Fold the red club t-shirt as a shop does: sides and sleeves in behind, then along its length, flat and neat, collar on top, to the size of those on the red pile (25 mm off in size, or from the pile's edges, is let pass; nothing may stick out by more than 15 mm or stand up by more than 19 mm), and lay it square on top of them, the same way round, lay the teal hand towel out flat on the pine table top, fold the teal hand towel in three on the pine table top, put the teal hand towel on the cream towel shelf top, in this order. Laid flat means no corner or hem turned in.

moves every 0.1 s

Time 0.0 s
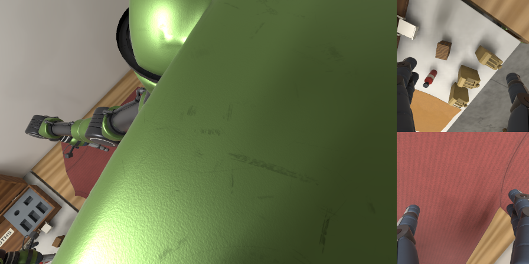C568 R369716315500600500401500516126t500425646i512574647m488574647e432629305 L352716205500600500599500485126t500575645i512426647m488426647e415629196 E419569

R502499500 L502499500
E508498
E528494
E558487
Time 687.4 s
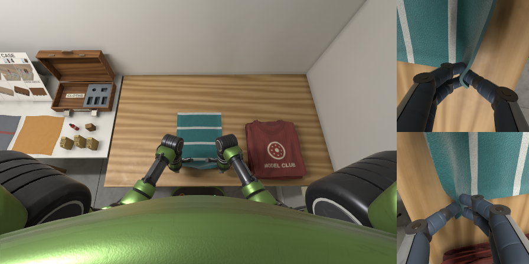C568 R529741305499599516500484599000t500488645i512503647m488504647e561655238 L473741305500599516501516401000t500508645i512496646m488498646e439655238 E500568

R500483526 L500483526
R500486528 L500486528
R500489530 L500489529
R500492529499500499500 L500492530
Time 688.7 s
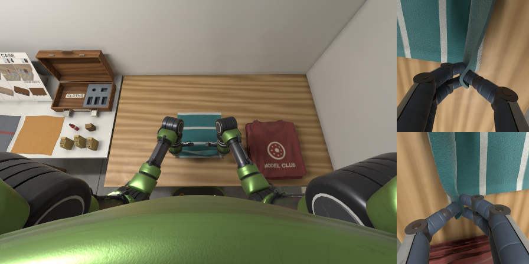C568 R529736321500599516500484599000t500488645i512503647m488504647e555656251 L472735321500599516501516401000t500508645i512496646m488498646e445656251 E500568

R500500504 L500500504
R500501510 L500501509
R500503517499500500500 L500502517499500500500
R500504522498500500500 L500504522498500500500
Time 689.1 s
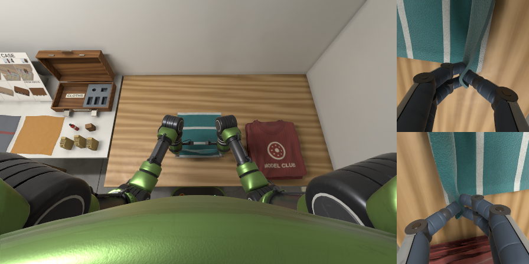C568 R529736325500599515499485599000t500488645i512503647m488504647e554656254 L472736324500599515501515401000t500508645i512496646m488498646e446656254 E500568

R500506525497500500500 L500506525497500500500
R500508526497500500500 L500508526497500500500
R500510525497500500500 L500510525497500500500
R500512523497500500500 L500512523497500500500
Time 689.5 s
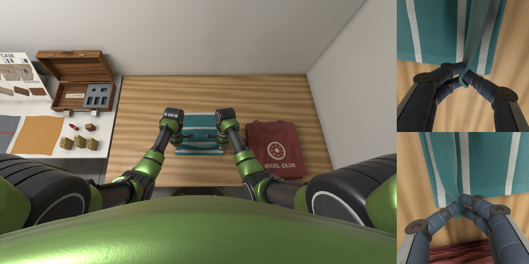C568 R529739333500599511499489599000t500488645i512503647m488504647e551655265 L472739333500599511501511401000t500508645i512496646m488498646e449655264 E500568

R500515522496500500500 L500515522497500500500
R500517521496500500500 L500517521496500500500
R499519519495500500500 L500519519495500500500
R500519517495500500500 L500520517495500500500
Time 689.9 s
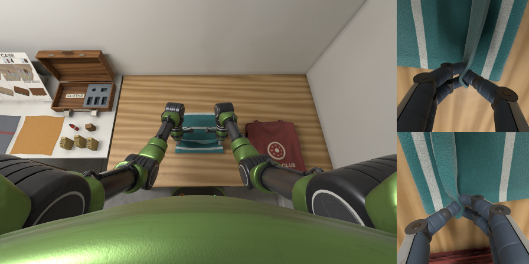C568 R529745341500600506499494600000t500488645i512503647m488504647e548651279 L472745341500600506501506400000t500508645i512496646m488498646e452651279 E500568

R500517513496500500500 L500517513496500500500
R500513509497500500500 L500513509497500500500
R500507504 L500507504
hold
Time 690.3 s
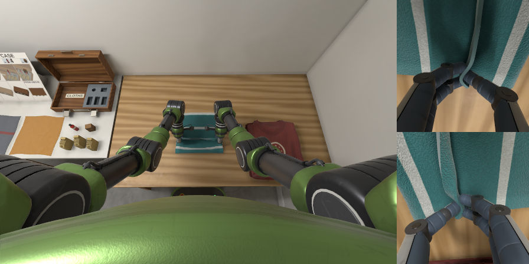C568 R529751344500600502499498600000t500488645i512503647m488504647e545646290 L472750344500600502501502400000t500508645i512496646m488498646e455646290 E500568

hold
hold
hold
hold
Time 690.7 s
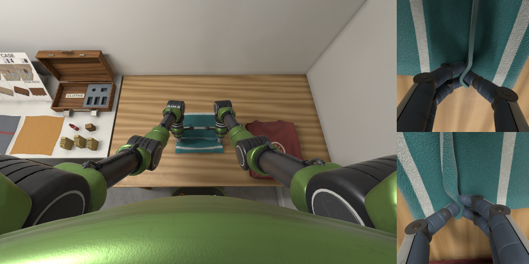C568 R529751345500600502500498600000t500488645i512503647m488504647e545646292 L472750345500600502501502400000t500508645i512496646m488498646e455646291 E500568

R500500501t500527484i500477487m500477487 L500499501t500474484m500519489
R500499503t500518490i500487492m500487492 L500499503t500483490i500512493m500510494
R500499504501500500500t500501497i500506498m500506498 L500499504501500500500t500502498i500494499m500492499
R500499504502500500500t500488501i500520500m500519500 L500499504502500500500t500516501i500481501m500480501
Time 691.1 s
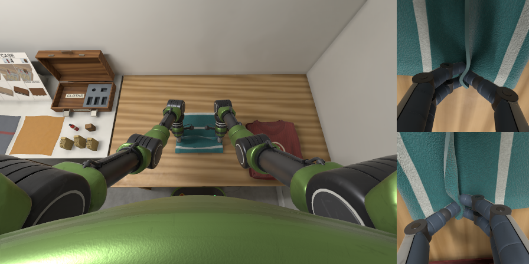C568 R529751346500600502500498600000t500489644i512504646m488506646e545645293 L472750345500600502501502400000t500508644i512495645m488497645e455645292 E500568

R500499505503500500500t500485501i500522500m500520500 L500499505503500500500t500519502i500479502m500477502
R500499507505500500500t500485502i500518501m500517501 L500499507504500500500t500516502i500483501
R500499508506500500500t500494500i500508500m500507500 L500499508506500500500t500506500i500493500m500493500
R500499509507500500500t500499500i500502500 L500499510507500500500t500501500
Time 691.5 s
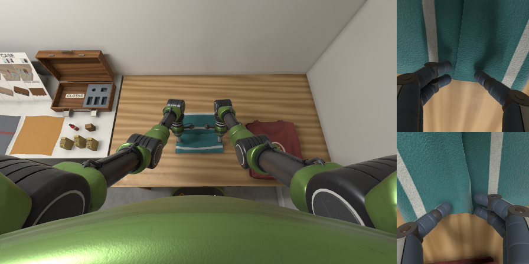C568 R529751349500600507500493600034t500474645i512525646m488525647e545646292 L472750348500600507501507400034t500526646i512475647m488475647e455645292 E500568

R500499511508500500500i500499500 L500499511509500500500
R500498513510500500500 L500498513510500500500
R500498514511500500500 L500498513511500500500
R500497514512500500500 L500497515511500500500
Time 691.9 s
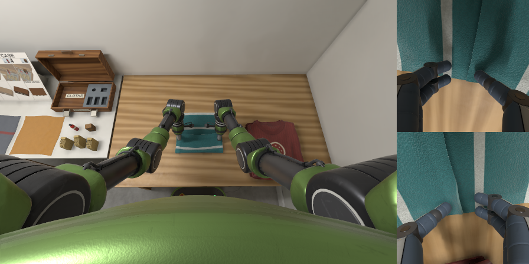C568 R529750353500598518500482598033t500474645i512525646m488525646e546647289 L472750353500598518501518402033t500526645i512475647m488475646e455647288 E500568

R500497514511500500500 L500498514511500500500
R500497514511500500500 L500497515511500500500
R500497514509500500500 L500497513510500500500
R500496513508500500500 L500495513508500500500
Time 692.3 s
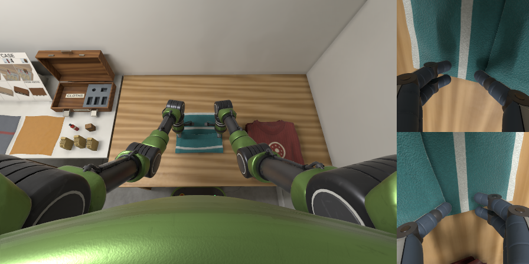C568 R529750359500595530499470595033t500474645i512524646m488525646e547649285 L472749359500595530501530405033t500526645i512475647m488475646e454649285 E500568

R500490513 L500490512
R500485511 L500485512
R500480508 L500480508
R500478504 L500478504
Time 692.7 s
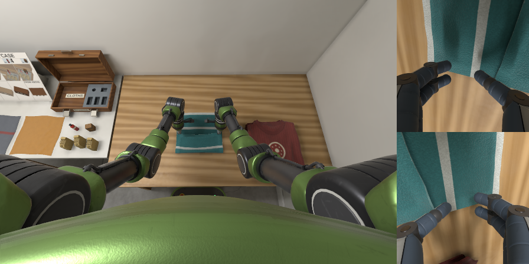C568 R529745364500594534499466594033t500474645i512524646m488525646e547649285 L472745363500594534501534406033t500526645i512475647m488475646e454649285 E500568

R500478501498500500500 L499478501498500500500
R500478499497500500500 L499478499497500500500
R500479497495500500500 L500479497495500500500
R500481496495500500500 L500481496495500500500
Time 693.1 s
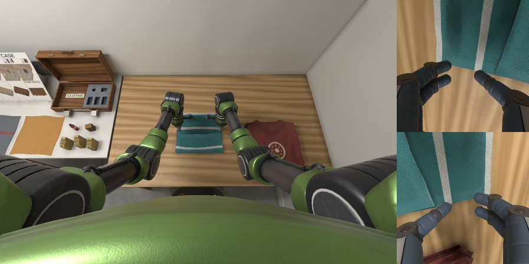C568 R529738364500595531500469595033t500474645i512524646m488525646e547650284 L472737364500595531501531405033t500526645i512475647m488475646e453649284 E500568

R500487497496500500500 L500487497496500500500
hold
hold
hold
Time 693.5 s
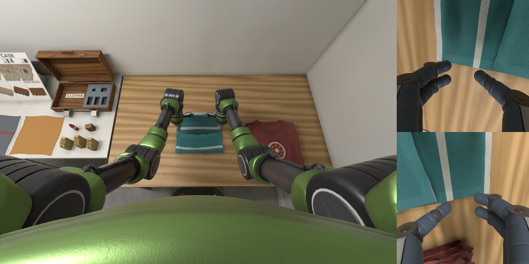C568 R529735363500596528500472596033t500474645i512524646m488525646e547649284 L472734363500596528501528404033t500526645i512475647m488475646e453649284 E500568

hold
hold
R500499498
hold
R500499498
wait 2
B503500500
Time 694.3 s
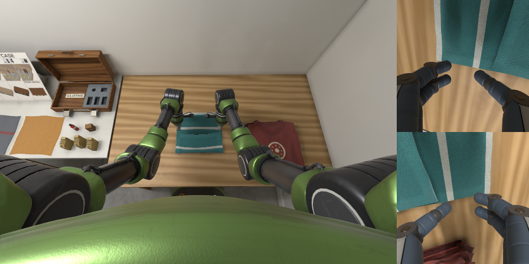C568 R529735363500596528500472596033t500474645i512524646m488525646e547650284 L472734363500596528501528404033t500526645i512475647m488475646e453649284 E500568

B512500500
B524499500
B535498500
B543498500
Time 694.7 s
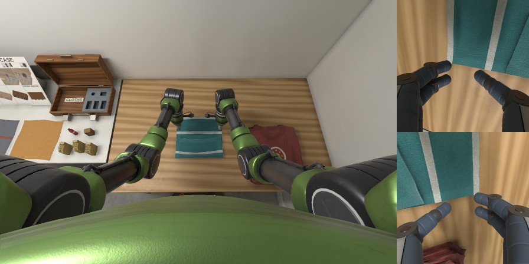C568 R529734365500596528499472596033t500474645i512524646m488525646e547650285 L472734364500596528501528404033t500526645i512475647m488475646e453649285 E500568

B547498500
L501500501 B545498500
B539499500
B530499499
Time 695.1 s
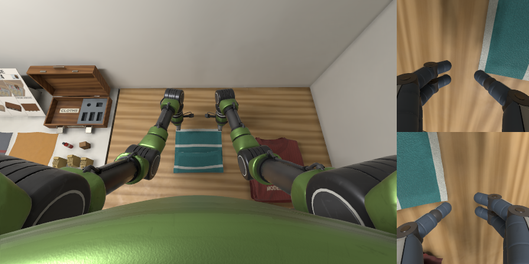C568 R529735361500596527500473596033t500474645i512524646m488525646e547649279 L472735361500596527501527404033t500526645i512475647m488475646e453649279 E500568

B518499499
hold
hold
hold
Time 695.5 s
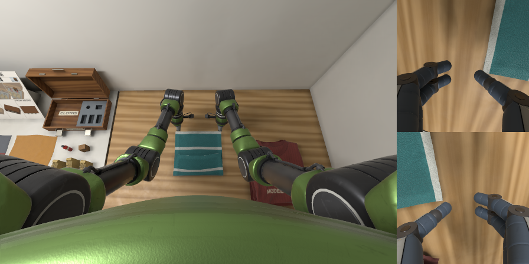C568 R529734362500596528500472596033t500474645i512524646m488525646e547650283 L472734362500596528501528404033t500526645i512475647m488475646e453650283 E500568

hold
hold
hold
hold
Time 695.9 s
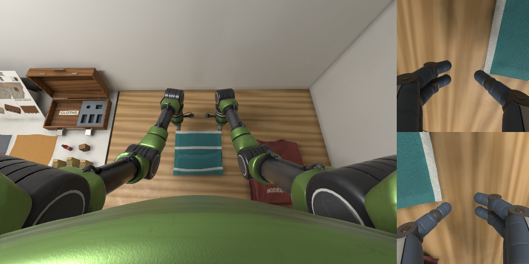C568 R529735363500596528500472596033t500474645i512524646m488525646e547649284 L472734363500596528501528404033t500526645i512475647m488475646e453649284 E500568

hold
hold
hold
hold
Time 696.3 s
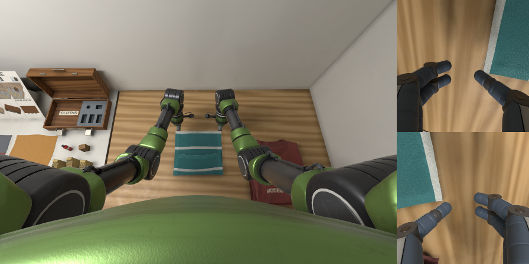C568 R529734363500596528500472596033t500474645i512524646m488525646e547650284 L472734363500596528501528404033t500526645i512475647m488475646e453649284 E500568

hold
R500501500 L500501500
R500507499e500506502 L500506500e500506502
R500515499e500515501 L500515499e500515501
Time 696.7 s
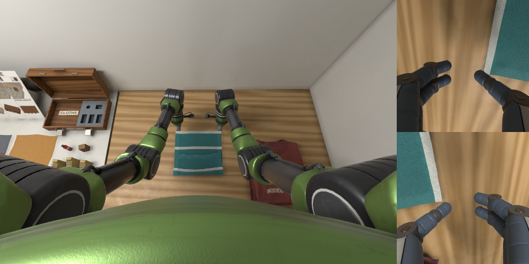C568 R529735363500596528500472596033t500474645i512524646m488525646e547649284 L472735363500596528501528404033t500526645i512475647m488475646e453649284 E500568

R500524498e500523502 L500524498e500523502
R500529499e499525503 L500529498e501525503
R500530499e499524504 L500530499e501524504
R500526500e499524503 L500526500e501524503
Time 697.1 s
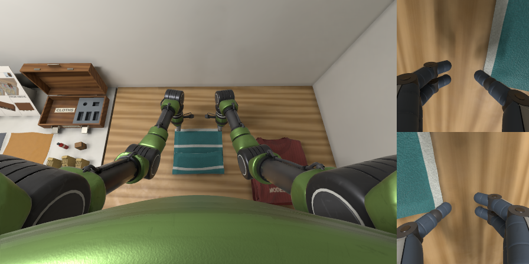C568 R529736363500596528500472596033t500474645i512524646m488525646e547648285 L472736363500596528501528404033t500526645i512475647m488475646e453648284 E500568

R500519499e500525500 L500519500e500525500
Re500518499 Le500518499
hold
hold
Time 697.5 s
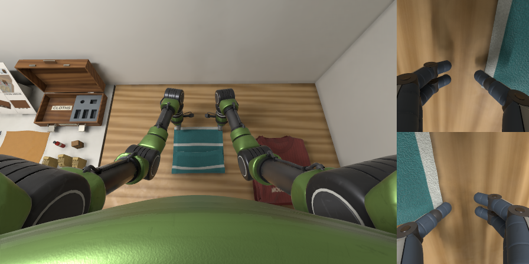C568 R529734363500596528500472596033t500474645i512524646m488525646e547650283 L472734363500596528501528404033t500526645i512475647m488475646e453649283 E500568

L500500498
hold
hold
R499500496496500500500 L498501495496500500500
R499500492492500500500 L497501491492500500500
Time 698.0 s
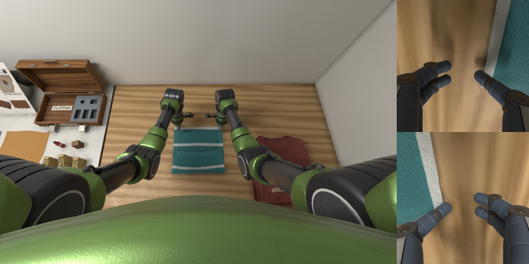C568 R529735363500596527499473596033t500474645i512524646m488525646e547650284 L472734362500596527501527404033t500526645i512475647m488475646e453649284 E500568

R498501490489500500500 L496502489489500500500
R498501491488500500500 L497502490488500500500
R498502492489500500500 L497503491489500500500
R498502492489500500500 L497503492489500500500
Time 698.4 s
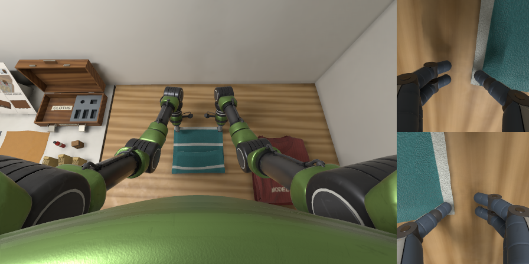C568 R528735359500599513499487599033t500474645i512524646m488525646e546647290 L471735359500599513501513401033t500526645i512475647m488475646e454647289 E500568

R499504491490500500500 L497504492490500500500
R499504492491500500500 L498504493491500500500
R499505494492500500500 L499505494492500500500
R500505496493500500500 L499505495493500500500
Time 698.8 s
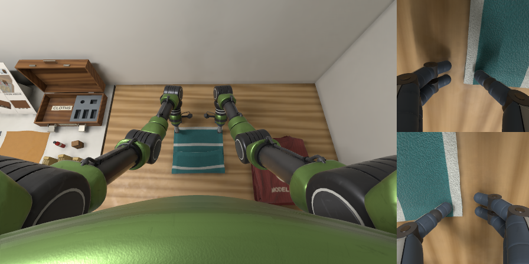C568 R528737356500600502499498600033t500474645i512524646m488525646e545643297 L470737356500600502501502400033t500526645i512475647m488475646e455643296 E500568

R500505498494500500500 L499506497494500500500
R500505498495500500500 L499506498495500500500
hold
hold
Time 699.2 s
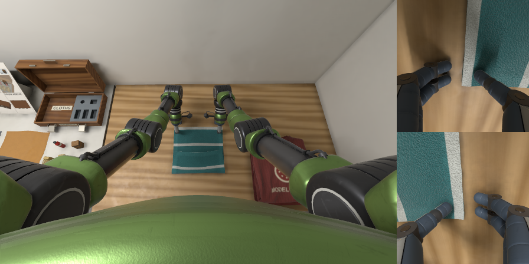C568 R528739356500600495499505600033t500475645i512524646m488525646e543638304 L470739355500600495501495400033t500526645i512475646m488476646e456638303 E500568

hold
Rm500499500 Lm500500501
Li500500501
R500500498t500503500i500496500m500496500 Lt500496500i500503501m500503501
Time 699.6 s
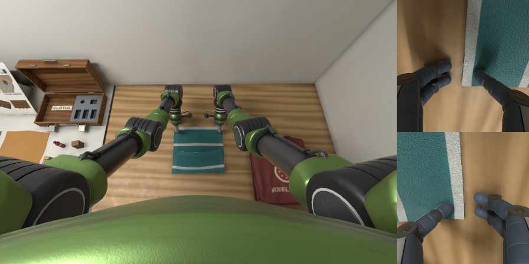C568 R528739356500600495499505600032t500475645i512524646m488524646e543638305 L470739356500600495501495400033t500526645i512476647m488476646e456638304 E500568

R500500496499500500500t500504500m500496500 L500501495499500500500t500495500i500505500m500505500
R500501495i500496500m500496500 L500502493t500495500i500505500m500505500
R500501494t500504500i500496500m500496500 L499502492t500495500i500506500m500505500
R500501494t500504500i500496500m500496500 L499502492499500500500t500495500i500505500m500505500
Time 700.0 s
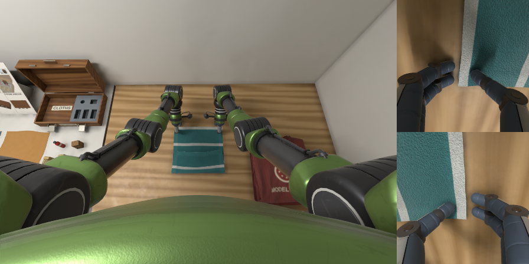C568 R528739355500600494499506600023t500479645i512520646m488520646e543638304 L470739355500600495501495400022t500519645i512481647m488481647e456638303 E500568

R500501494499500500500i500496500m500496500 L499502493t500495500i500505500m500505500
R500501494498500500500t500503501i500496501m500496501 L500502493498500500500t500495500i500505500m500505500
R500501494t500503501i500496501m500496501 L500502493498500500500t500495500i500505500m500505500
R501501494498500500500t500503501i500496500m500496500 L500502493497500500500t500495500i500505500m500504500
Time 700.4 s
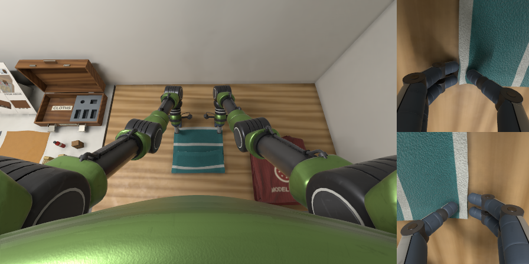C568 R528739354500600493499507600015t500484645i512516647m488515647e543638304 L470739354500600493501493400011t500514645i512486647m488486646e456639303 E500568

R501501493497500500500t500504500i500494500m500494500 L499502493497500500500t500495500i500505500m500504500
R501501493497500500500t500505500m500495500 L499501493497500500500t500495500i500505500m500504500
R500501495497500500500t500505500i500495500m500495500 L499502494497500500500t500495500i500505500m500504500
R500501496t500505500i500494500m500494500 Lt500495500i500505500m500504500
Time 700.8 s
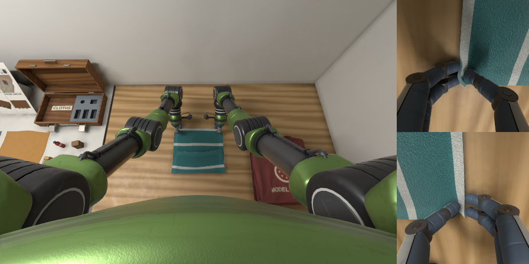C568 R528739353500599490499510599006t500488646i512511647m488510647e543637305 L470739353501599490500490401004t500510646i512488647m488490647e456638304 E500568

Rt500506500i500494500m500494500 Lt500494500i500506500m500505500
Rt500501500i500494500m500494500 Lt500499499i500501500m500505500
Ri500493499m500493499 Lt500500499m500505500
Ri500493499m500494499 Lm500506500
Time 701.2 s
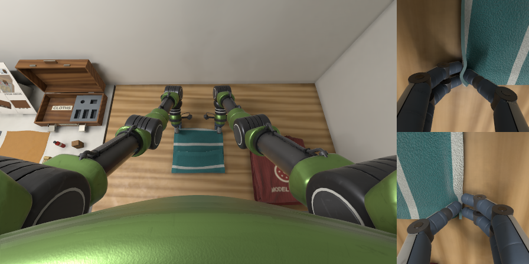C568 R528739353500599489499511599000t500490646i512505647m488504647e543637307 L470739352500599489500489401000t500509646i512491647m488494647e456637306 E500568

Rt500506498i500495498m500496498 Lm500506500
Rt500517492i500488494m500489494 Lm500506500
Rt500527485i500482489m500481489 Lt500488495i500508497m500508496
R501501498t500527483i500480488m500479488 Lt500478488i500517492m500516491
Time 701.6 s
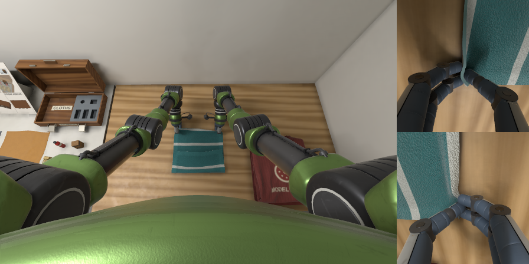C568 R527739352500599489499511599000t500496643i512501645m488501645e543637306 L470739352500599489500489401000t500509645i512492646m488496647e456637305 E500568

Rt500523485 Lt500471481i500523488m500522486
Lt500472482i500520489m500522487
Lt500474484m500521488
Rm500481489 Li500519490
hold
R501499499501500500500t500518489i500487492m500486492
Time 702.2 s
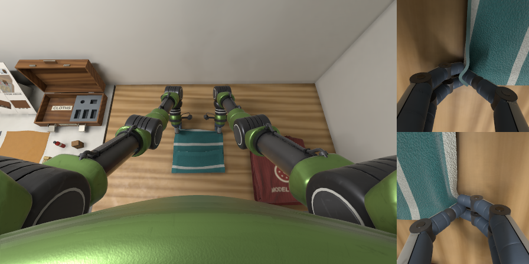C568 R528739352500599489499511599000t500496643i512501645m488500645e543637306 L470739352500599489500489401000t500507644i512494645m488497646e456637305 E500568

R501496499503500500500t500500497i500504498m500503498
R501495499505500500500t500481502i500520501m500519501
R500494500505500500500t500477503i500525502m500526502
R500495501504500500500t500476503i500523502m500523502
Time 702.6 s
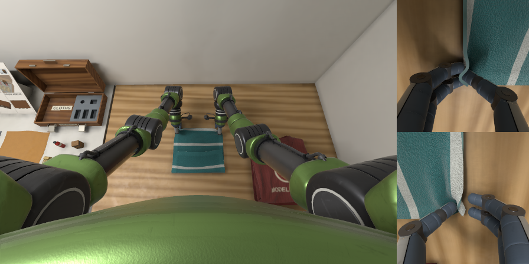C568 R528738353500600494499506600024t500478645i512520646m488519646e544641300 L470739352500599489500489401000t500507644i512494645m488497646e456637305 E500568

R499496502503500500500t500488501i500512501
R500497501t500496500
R500498502502500500500
R500498501
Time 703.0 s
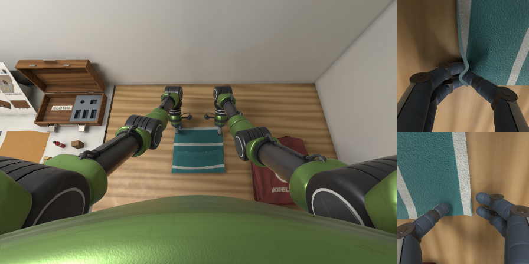C568 R528737354500600496499504600040t500471645i512527647m488528646e544642298 L470739352500599489500489401000t500507644i512494645m488497646e456637305 E500568

R500499501
hold
hold
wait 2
R500500500
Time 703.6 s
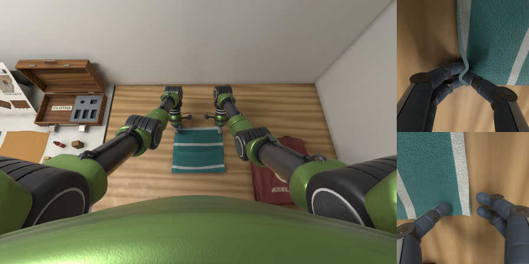C568 R528737354500600497499503600040t500471645i512527647m488528646e544642298 L470739352500599489500489401000t500507644i512494645m488497646e456637305 E500568

hold
hold
hold
Ri500499500m500499500
R500501500t500504500i500495500m500495500
